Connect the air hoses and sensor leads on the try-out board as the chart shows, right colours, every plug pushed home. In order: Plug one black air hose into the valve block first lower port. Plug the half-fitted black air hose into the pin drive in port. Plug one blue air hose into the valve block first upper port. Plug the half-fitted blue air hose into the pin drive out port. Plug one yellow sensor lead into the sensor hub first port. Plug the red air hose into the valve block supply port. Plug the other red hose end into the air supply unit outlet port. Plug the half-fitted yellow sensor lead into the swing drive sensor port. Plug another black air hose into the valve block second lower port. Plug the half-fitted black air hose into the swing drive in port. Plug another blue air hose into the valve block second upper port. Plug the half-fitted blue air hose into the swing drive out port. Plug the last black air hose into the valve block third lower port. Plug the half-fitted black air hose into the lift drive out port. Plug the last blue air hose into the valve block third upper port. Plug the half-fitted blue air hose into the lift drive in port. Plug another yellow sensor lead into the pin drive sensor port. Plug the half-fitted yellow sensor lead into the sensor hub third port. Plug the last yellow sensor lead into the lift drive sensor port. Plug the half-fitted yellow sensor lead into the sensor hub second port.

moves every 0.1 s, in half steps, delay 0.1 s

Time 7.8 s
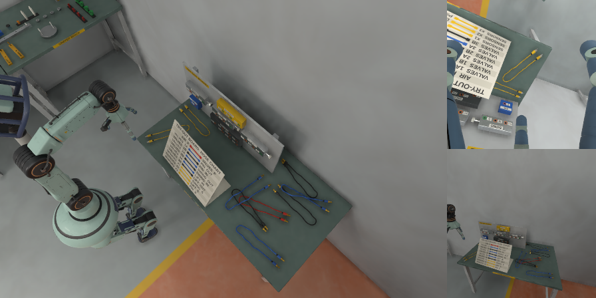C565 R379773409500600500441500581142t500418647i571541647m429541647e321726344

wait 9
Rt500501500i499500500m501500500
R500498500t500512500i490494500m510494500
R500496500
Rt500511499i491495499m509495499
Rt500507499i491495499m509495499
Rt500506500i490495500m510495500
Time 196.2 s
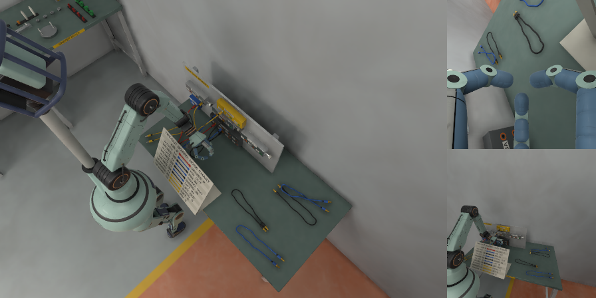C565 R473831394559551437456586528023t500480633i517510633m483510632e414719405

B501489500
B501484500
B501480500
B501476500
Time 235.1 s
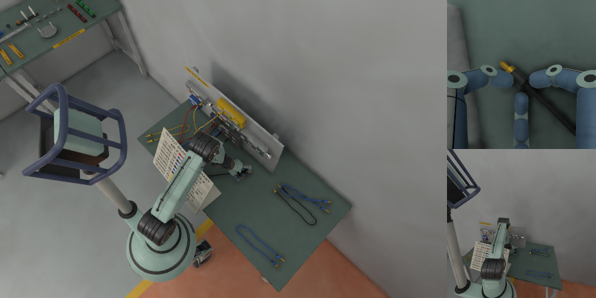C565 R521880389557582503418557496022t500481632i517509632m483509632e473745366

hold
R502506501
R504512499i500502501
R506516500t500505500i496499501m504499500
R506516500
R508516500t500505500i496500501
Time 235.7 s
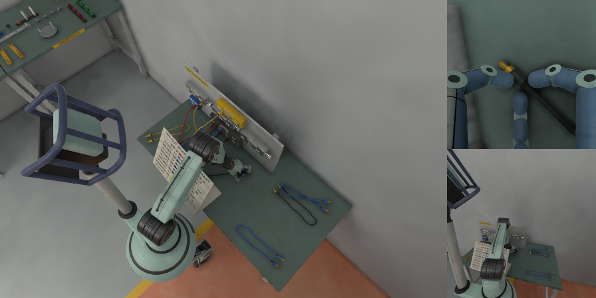C565 R521881389557582503418557496019t500483632i517507632m484507632e473745366

Rt500499500i495500500m504500500
R505516497t500498501i495500500m504499501
Ri495500500
Ri495500500m505500500
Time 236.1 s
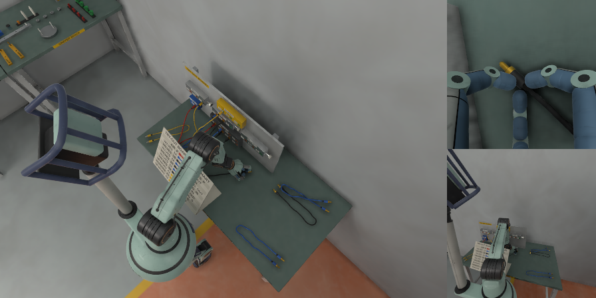C565 R521881389557582503418557496013t500483631i513504632m487504632e474745366

Ri499503500m505500500
Rt500499501m506500500
Rt500501500i497502499m503502499
Rt500503499i494500498m505500497
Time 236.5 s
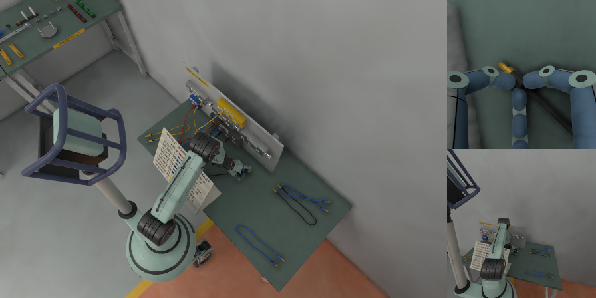C565 R521881389557582503418557496012t500482632i513504632m489503633e474745366

hold
R504512499i494500498
R504506499
R502498499
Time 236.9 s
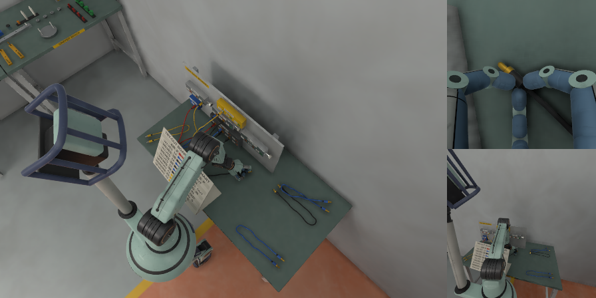C565 R521881389557582503418557496011t500484631i512504632m489503632e474745366

R502490501
R502480501t500502500i495499498m505499498
R500472500t500502500i494498497m506498497
R498472499t500502499m507498496
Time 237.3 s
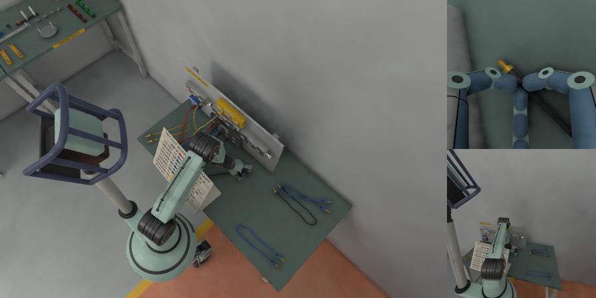C565 R522877389557582503418557496007t500486631i510504632m490504632e473742365

R498482499t500503499i492497496m508497495
hold
hold
Rt500502500
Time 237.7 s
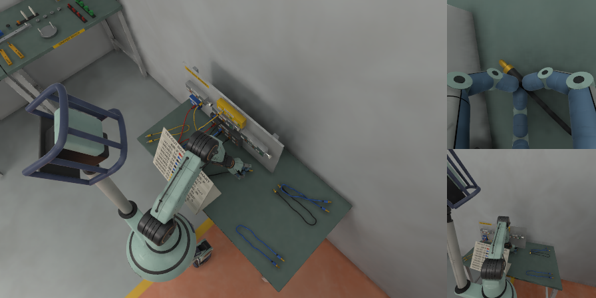C565 R521875389557582503418557496006t500488630i510504633m490503633e472740364

R500496500t500503499i491496494m510497494
R494480498501498498500t500504498i488495492m512495492
R484458498499496498500t500505498m513495491
R476436498499494498500i488495491
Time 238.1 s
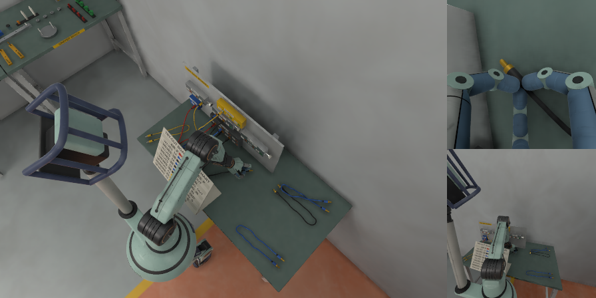C565 R520872389558581504419558495003t500491629i509502632m491502633e470735363

R469422494499492496500i487496491m513496491
R465410491500492494500t500503499
R463408492497492495500
R462408494499492496500m514496491
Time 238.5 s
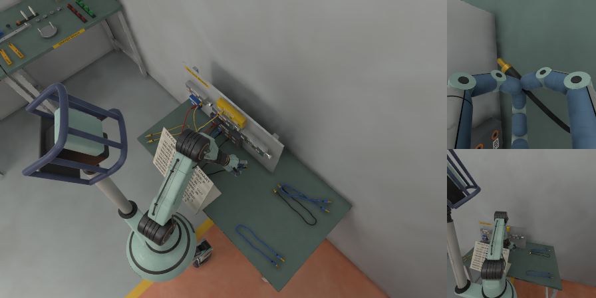C565 R514853388561579507421561490002t500492629i509502633m491502633e461719355

R459410497502490494500i487495491
R455408504502490494500
R455410513502490494500
R452412522502486494500
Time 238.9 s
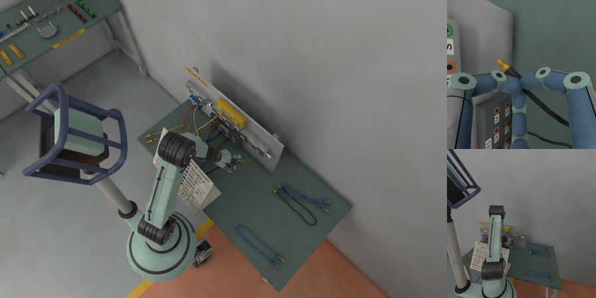C565 R504833388563577513425564485002t500492629i509502633m491502633e449705342

R450416530501484496500
R449420536501484496500
R447422542503484497500
R447426544502484499500
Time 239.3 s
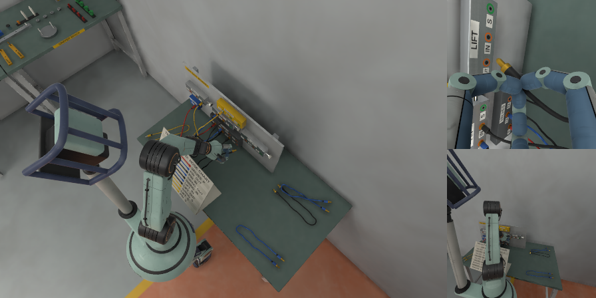C565 R493815395564574521430568477002t500492629i509502633m491502633e439697330

R444426547502482501500
R440432552502480501500
R437440556501478502500
R433450563501476504500
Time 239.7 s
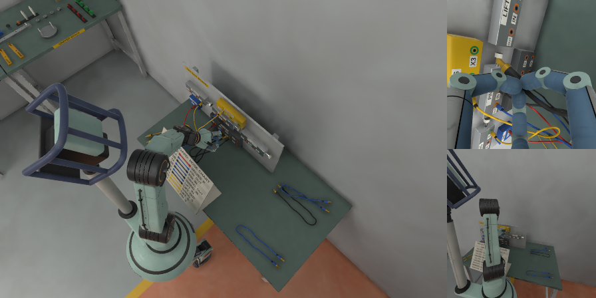C565 R481799406561573531434568469002t500492629i509502633m491502633e434693322

R432460568501476504500
R433476573498476506500
R432488575498476508500
R433496579498478508500
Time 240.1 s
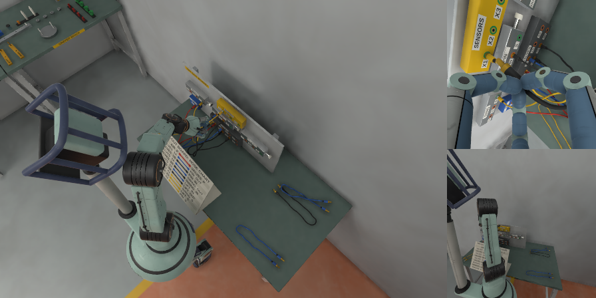C565 R465792422552575541438566457002t500492629i509502633m491502634e432694325

R435504580500480508500
R434514582500482506500
R441522581499484504500
R445532580498488501500
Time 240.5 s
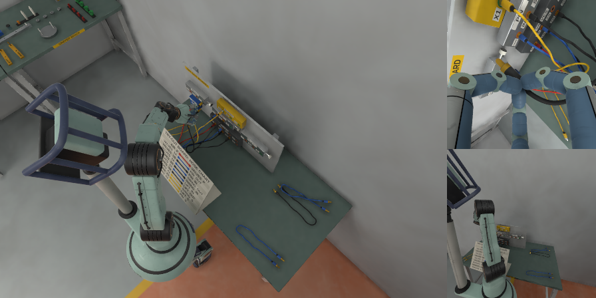C565 R450793439542578546442563448002t500492629i509502633m491502634e429699338

R451542580498492499500
R456550577499496498500
R463556577499500498500
R474562574499502496500
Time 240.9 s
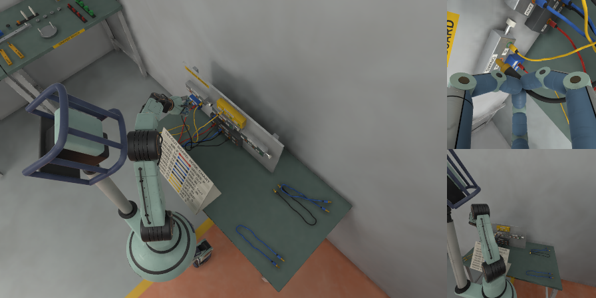C565 R440803456541579546446562443002t500492629i509502633m491502633e424710355

R481568569501502496500
R491570562501502496500
R502568554501502496500
R509562544
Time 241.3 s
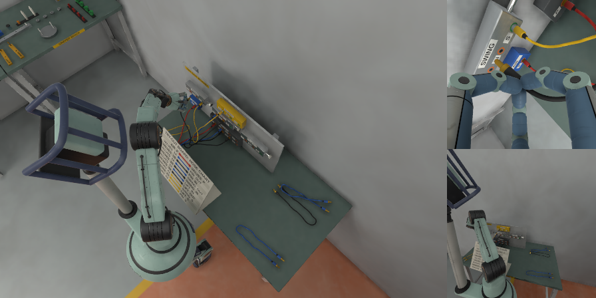C565 R437818471544578545446563444002t500492629i509502633m491502633e421726370

R512552532502502499500
R512542524
R509534519500502500500
R507522512
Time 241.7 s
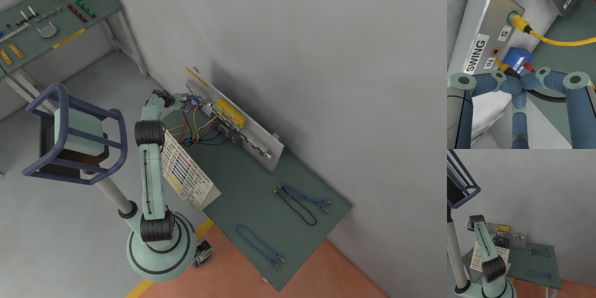C565 R439829478546577544446563445002t500492629i509502633m491502633e421735376

R506516508
hold
hold
R500502500
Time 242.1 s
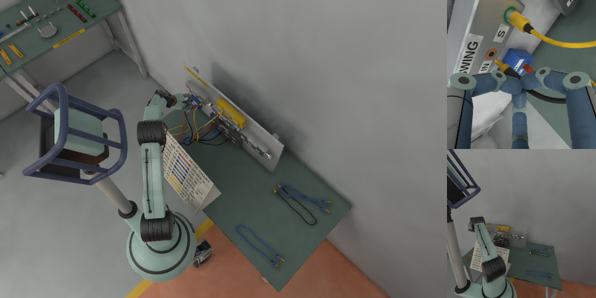C565 R440831479546577544446563445002t500492629i509502633m491502633e421737377

hold
R500500500
hold
R501500502499502502500
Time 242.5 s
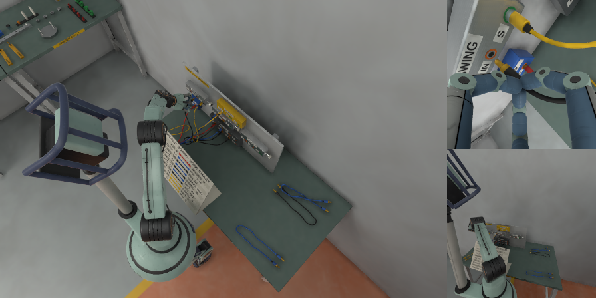C565 R440832479546577544446563445002t500492629i509502633m491502633e421737377

R504500507496502505500
R508500510495504509500
R509500513495504511500
R506500510495502509500
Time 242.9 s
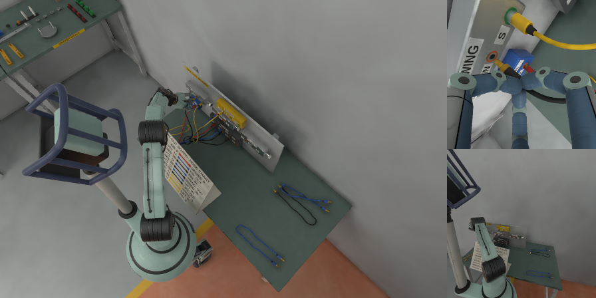C565 R441832481542581541441559444002t500492629i509502633m491502633e423739379

hold
hold
hold
hold
R502498501500502500500
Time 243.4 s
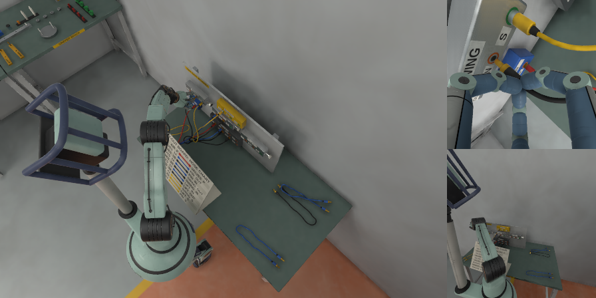C565 R441832481541582540440557444002t500492629i509502633m491502633e423740379

R503498503
R505498505
R508500508501500498500
R511500511505500495500
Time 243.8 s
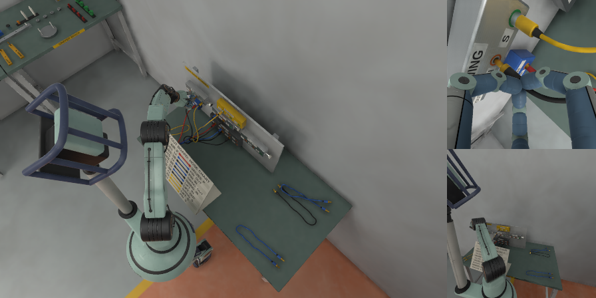C565 R443831482541582540440557444002t500492629i509502633m491502633e423741380

R515500514509500490500
R520498518514500487500
R521498520514500485500t500504499i486495490m514495490
R521496520511500491500t500503499
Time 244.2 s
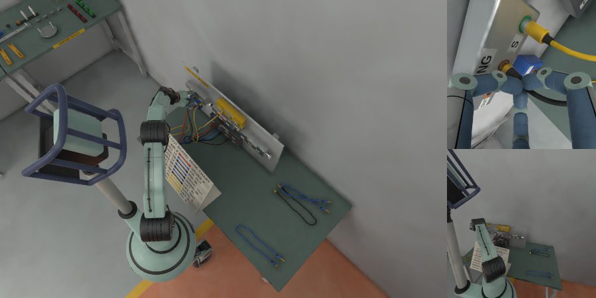C565 R444831485548575546445566449002t500493629i509505633m491505634e423742380

R521500520505500495500
R519502515m514492490
R517502515
Ri485491490
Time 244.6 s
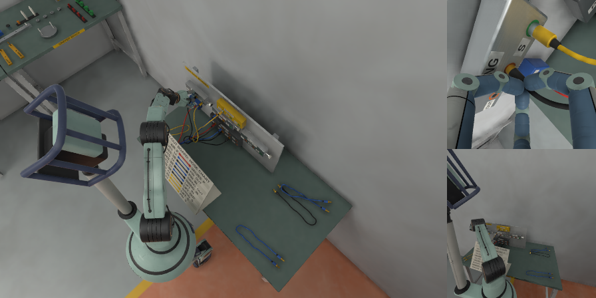C565 R445831486549573547446568450002t500495629i510506633m492506634e423743380

hold
R515502512
R509502506
R500500500
R498500499
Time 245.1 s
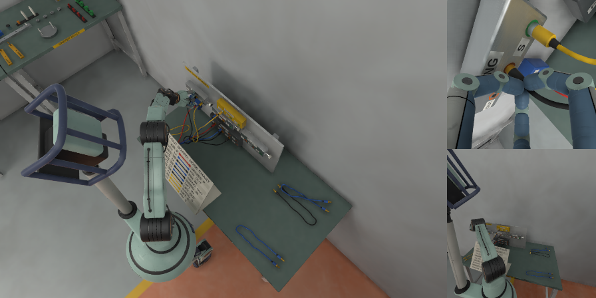C565 R445831485549573547446568451001t500494629i509504634m491504634e422742380

R498498499
Rt500499500i491496493m509496493
Rt500493502i500502497m499502497
Rt500488503i507506498m493506498
Ri508507499m491507499
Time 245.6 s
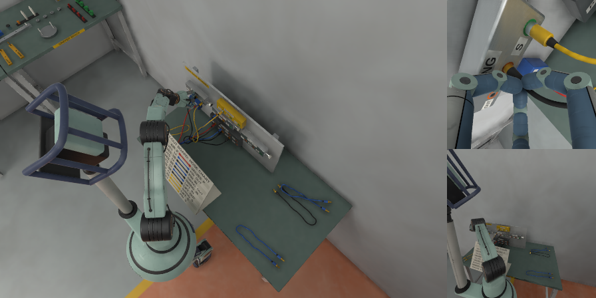C565 R445831485549573548446569451005t500489631i510504633m491504633e422741380

Ri508506500
Ri504503501m496503501
Ri501501500m499501500
hold
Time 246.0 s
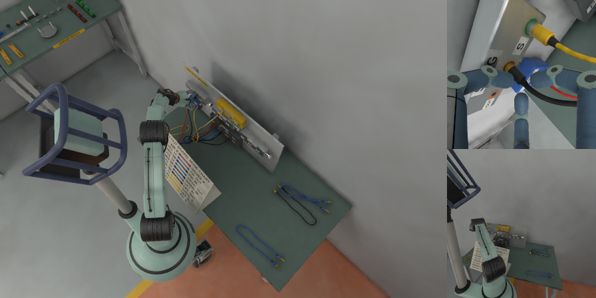C565 R445831485549573548446569451024t500481633i518510632m483510633e422741380

R497494497i499499500
R495488495
R490478491
R487472488
R485468486
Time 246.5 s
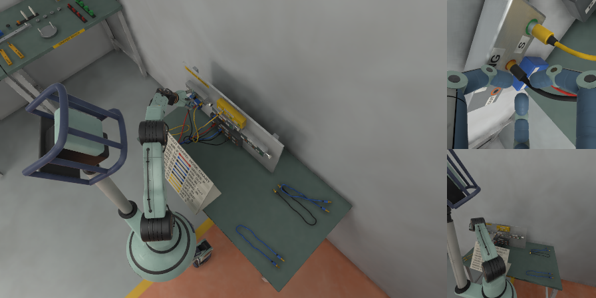C565 R443827484549573548446569451023t500481633i517510632m483510632e421738378

R487470486
R492482490
R497494497
hold
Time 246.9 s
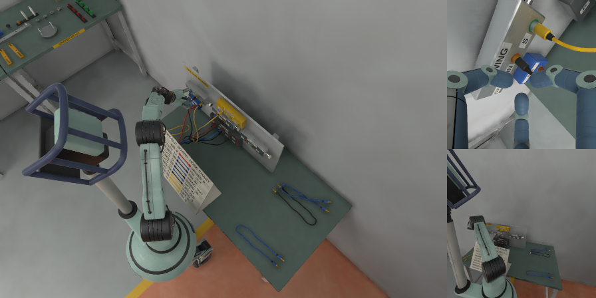C565 R441822481549573548446569451023t500481633i517509632m483510632e421734376

hold
R503488480499504502500
R505476458500508506500
R509464436502510509500
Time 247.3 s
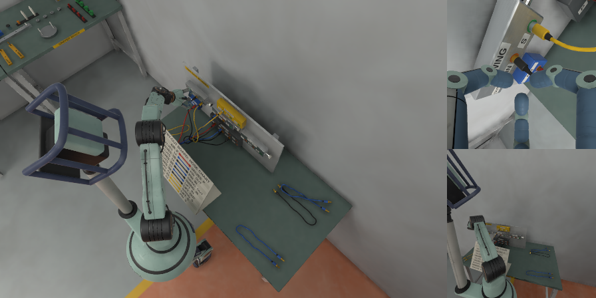C565 R441821479549573547445568452023t500481633i517509632m483510632e421729373

R513462421499514510500
R519462408497518510500
R525466399498518508500
R530472396496518507500
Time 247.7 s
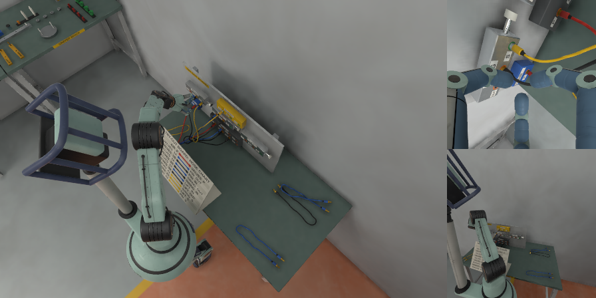C565 R445812458549577541434564459023t500481633i517509632m483510632e424715360

R535478395494520507500
R538486396495522505500
R544494400495522503500
R550502402493524502500
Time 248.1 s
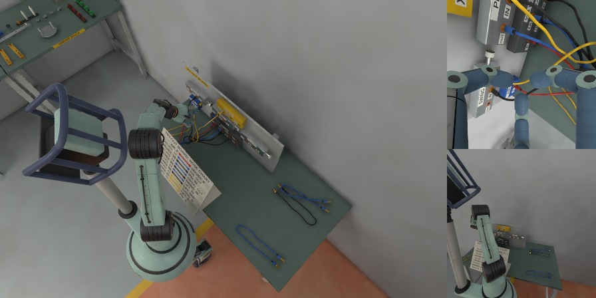C565 R452809438551579533428560467023t500481633i517509632m483510632e428704347

R555510403493524504500
R561518407495524503500
R562524409495524503500
R562530415495524503500
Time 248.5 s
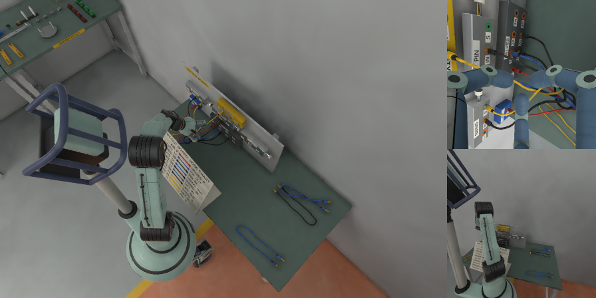C565 R466812415554582521421557479023t500481633i517509632m483510632e433700339

R566534418495524503500
R567536421496524501500
R567540421496522501500
R567540423496522501500
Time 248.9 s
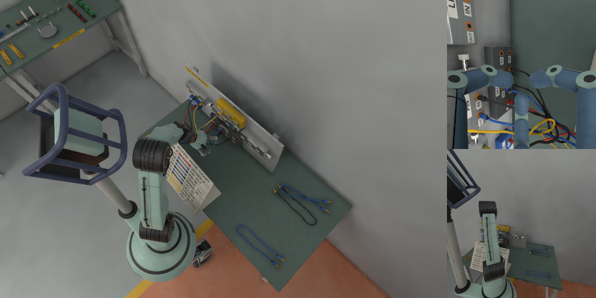C565 R481820397555583509417555492023t500481633i517509632m483510632e438700337

R567542423496522501500
R564542424496520501500
R563542422496520501500
R561540419496520501500
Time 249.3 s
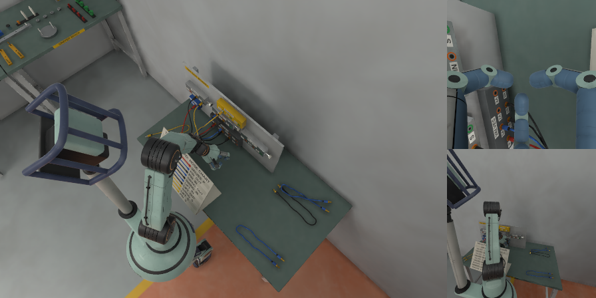C565 R495829379554584498416554504023t500481633i517509632m483510632e446702338

R559540421496518501500
R560540417494516500500
R558538414494516500500
R557536414494516500500
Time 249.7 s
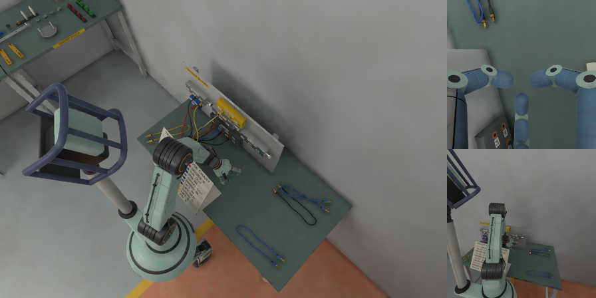C565 R507837363552584489416553511023t500481633i517509632m483510632e456705338

R554538415494516500500
R554538415494516500500
R553536413494516500500
R551534412496516501500
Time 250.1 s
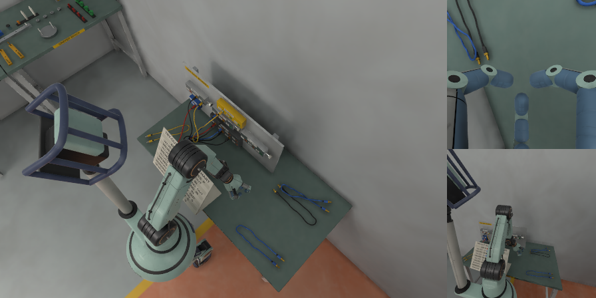C565 R519846344549584479417553519023t500481633i517509632m483510632e469711336

R551534412498516499500
R551534410498516499500
R553534411501518498500
R553532411501520496500
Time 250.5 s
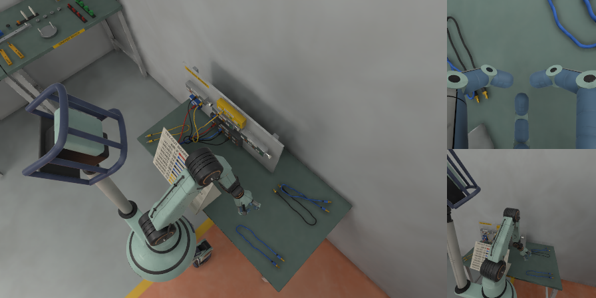C565 R530853324546585472420553528023t500481633i517509632m483510632e482717330

R554530409501520496500
R553530411504520495500
R553530411504520495500
R553532411504520495500
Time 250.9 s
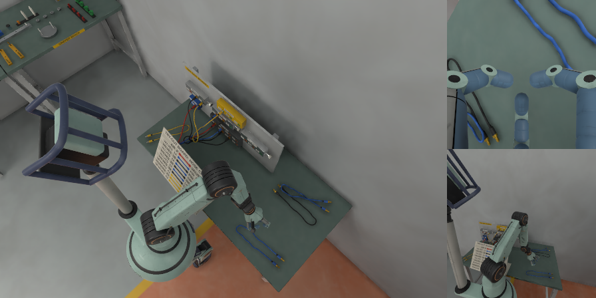C565 R541860304543584468427554542023t500481633i517509632m483510632e493724319

R553534413504518493500
R547534419502514492500
R543536427500512494500
R537534440500508494500
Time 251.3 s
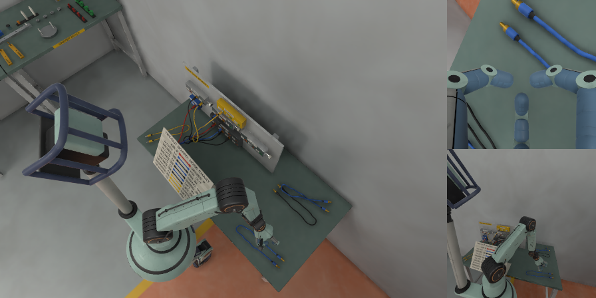C565 R552868285542583464435555552023t500481633i517509632m483510632e503733308

R529530454501504496500
R519524468501502496500
R512518478499502498500
R507508489
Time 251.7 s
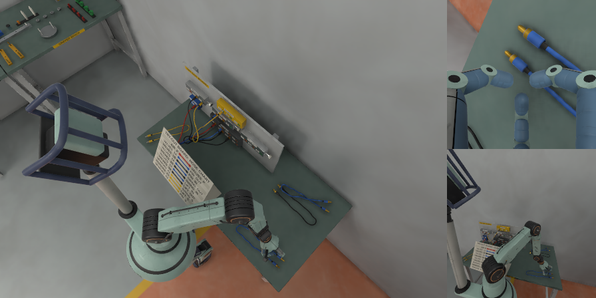C565 R558874276543582463438557554023t500481633i517509632m483510632e507739303

R503502497
hold
hold
R506504493501498498500
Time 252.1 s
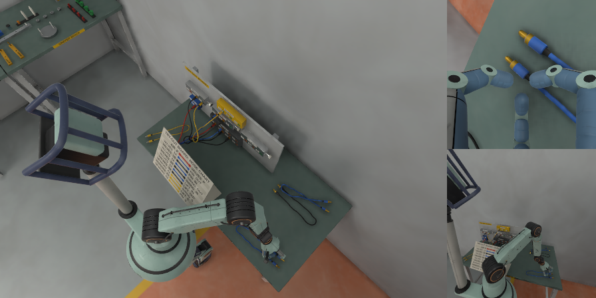C565 R558875275543582462438557554023t500481633i517509632m483510632e507739303

R510510486
R507514489500498500500
R503518497
R502518501
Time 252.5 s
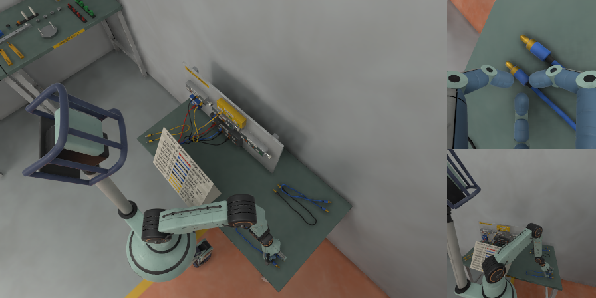C565 R560878273544582463438557553023t500481633i517509632m483510632e509742301

R500516500
R500510500
R500506500i500501500
Ri500502501
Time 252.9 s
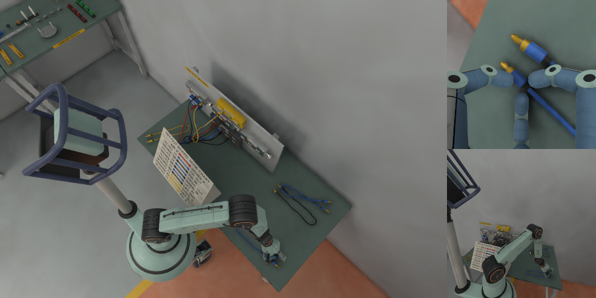C565 R559880273543582463438557553022t500481633i517508632m483510632e510744301

Ri500503501
hold
R504512499501498498500
R505518497t500505500i496501501m504498500
R505516497i496500501
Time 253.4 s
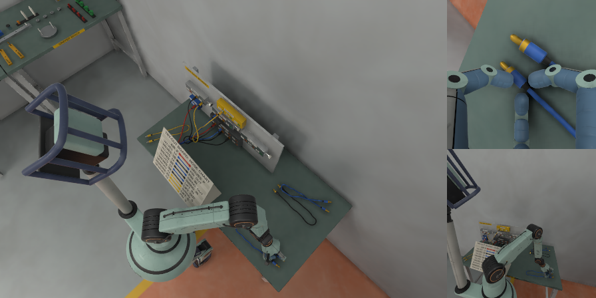C565 R559880273544582463437557553022t500481633i517507632m483509632e510744301

Rt500505500
Rt500499500i495501501m505499501
Rt500499500
Ri495500500m505498500
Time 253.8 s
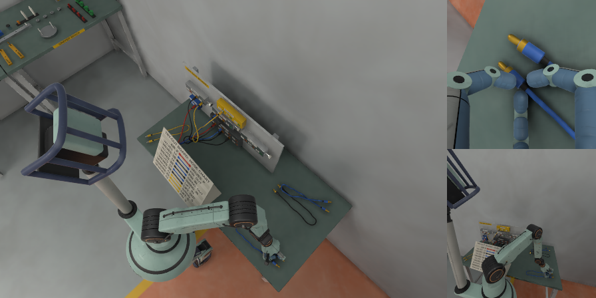C565 R559880273543582463437557553016t500484633i516506632m487507633e510744301

Ri495501500m505498500
Ri494501500m505498500
Rt500502499i497502499m503500498
R511512497t500505498i494500497m505499496
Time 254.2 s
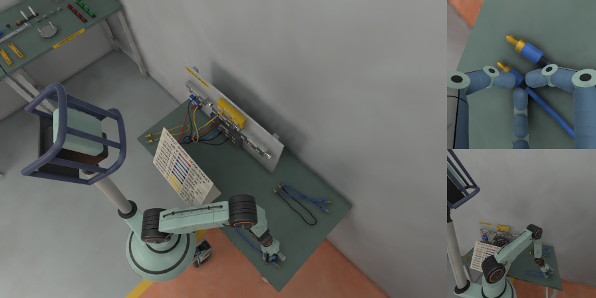C565 R559881273543582462437557553013t500483633i515505633m491504633e510744301

Ri493500497
R509504498m504498497
R504496499i495501499
R504488499
